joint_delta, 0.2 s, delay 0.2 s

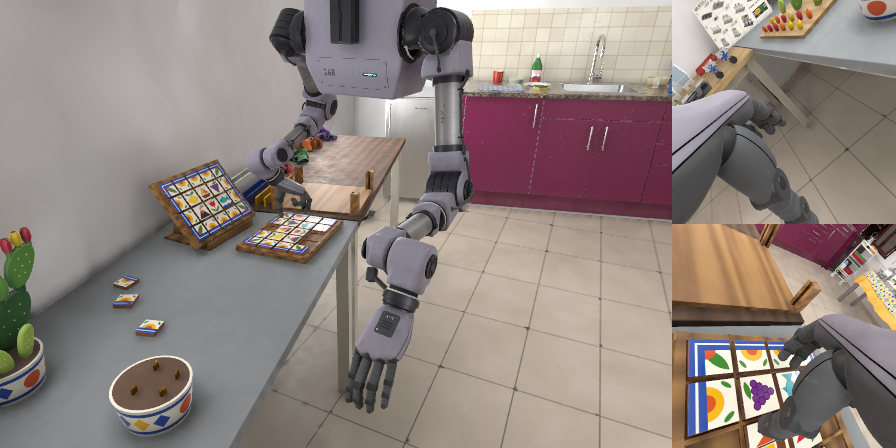R joints -50 15 126 31 -105 -145, -4 -299 72, 1 -1 -100, -90 44 -1, 66, tips 15 6 124, 24 87 125, 5 87 125, -11 40 66, -27 38 60. L joints 6 11 86 11 -55 -1, 517 347 84, 0 0 -100, -100 0 0, 96, tips 15 12 123, 26 -105 124, 5 -106 125, -16 -106 122, -40 -102 103. Torso joints 570. Base. Camera 1064 680 676, -73 -55 -41, -59 81 -2

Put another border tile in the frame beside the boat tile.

R593746449851692836501t500500500i500500500m500500501r500500500l500500500 L499501501501500500500
